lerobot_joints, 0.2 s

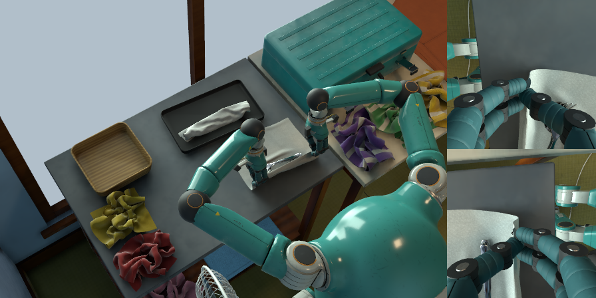R joints 107 60 -64 108 105 -98 -105, 438 -123 851, -23 1 -97, -97 2 23, 0, tips 0 -7 145, 12 3 147, -12 1 147. L joints 114 60 -72 106 -72 95 72, 447 117 857, -22 0 -97, 97 -1 -22, 0, tips 0 6 145, 12 -3 147, -12 -4 147. Torso joints 349. Base. Camera -213 702 2466, 43 -29 -85, -53 -85 2
{"right_j1.pos": 107.1, "right_j2.pos": 59.7, "right_j3.pos": -64.3, "right_j4.pos": 107.9, "right_j5.pos": 104.9, "right_j6.pos": -98.4, "right_j7.pos": -105.1, "right_grip.pos": 0, "right_thumb_x.pos": 0.0, "right_thumb_y.pos": -6.8, "right_thumb_z.pos": 145.2, "right_index_x.pos": 11.5, "right_index_y.pos": 2.7, "right_index_z.pos": 146.6, "right_middle_x.pos": -11.5, "right_middle_y.pos": 1.4, "right_middle_z.pos": 146.8, "left_j1.pos": 113.7, "left_j2.pos": 59.6, "left_j3.pos": -71.9, "left_j4.pos": 105.5, "left_j5.pos": -72.2, "left_j6.pos": 95.1, "left_j7.pos": 71.5, "left_grip.pos": 0, "left_thumb_x.pos": 0.0, "left_thumb_y.pos": 6.1, "left_thumb_z.pos": 145.2, "left_index_x.pos": 11.5, "left_index_y.pos": -3.3, "left_index_z.pos": 146.6, "left_middle_x.pos": -11.5, "left_middle_y.pos": -3.9, "left_middle_z.pos": 147.0, "t1.pos": 349.1, "forward.pos": 0.0, "left.pos": 0.0, "turn_left.pos": 0.0}

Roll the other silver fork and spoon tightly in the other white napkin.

{"right_j1.pos": 107.2, "right_j2.pos": 58.1, "right_j3.pos": -64.5, "right_j4.pos": 102.5, "right_j5.pos": 106.0, "right_j6.pos": -100.2, "right_j7.pos": -108.4, "right_grip.pos": 0, "right_thumb_x.pos": 0.0, "right_thumb_y.pos": 19.5, "right_thumb_z.pos": 129.4, "right_index_x.pos": 11.5, "right_index_y.pos": -18.6, "right_index_z.pos": 134.5, "right_middle_x.pos": -11.5, "right_middle_y.pos": -20.1, "right_middle_z.pos": 134.6, "left_j1.pos": 113.7, "left_j2.pos": 57.9, "left_j3.pos": -72.1, "left_j4.pos": 100.2, "left_j5.pos": -71.1, "left_j6.pos": 97.0, "left_j7.pos": 68.1, "left_grip.pos": 0, "left_thumb_x.pos": 0.0, "left_thumb_y.pos": -20.2, "left_thumb_z.pos": 129.7, "left_index_x.pos": 11.5, "left_index_y.pos": 17.1, "left_index_z.pos": 135.8, "left_middle_x.pos": -11.5, "left_middle_y.pos": 17.8, "left_middle_z.pos": 135.4, "t1.pos": 349.1, "forward.pos": -0.1, "left.pos": 0.0, "turn_left.pos": 0.0}
